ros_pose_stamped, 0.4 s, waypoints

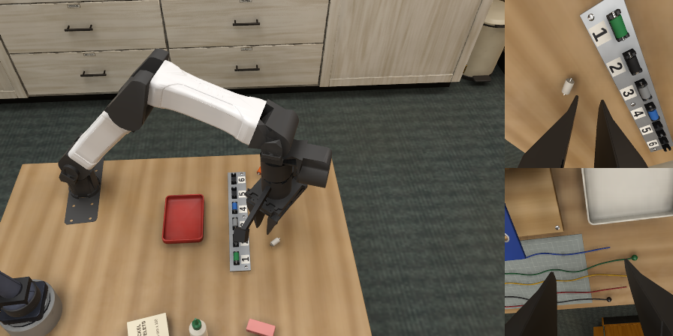R 397 -298 127, 3 -2 -100, 0 100 -2, 75. L 446 107 47, 5 9 -100, -71 70 3, 24. Camera 360 -414 822, 8 66 -75, 99 -13 -1
right_pose: {position: {x: 0.3966, y: -0.2981, z: 0.1271}, orientation: {x: -0.002, y: 1.000, z: -0.009, w: 0.013}}
right_gripper: {position: 0.0750}
left_pose: {position: {x: 0.4461, y: 0.1074, z: 0.0474}, orientation: {x: -0.383, y: 0.922, z: 0.031, w: 0.038}}
left_gripper: {position: 0.0237}

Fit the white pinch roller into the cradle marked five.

right_pose: {position: {x: 0.3966, y: -0.2981, z: 0.1271}, orientation: {x: -0.003, y: 1.000, z: -0.009, w: 0.013}}
left_pose: {position: {x: 0.4629, y: 0.0896, z: 0.0396}, orientation: {x: -0.290, y: 0.957, z: -0.010, w: 0.018}}
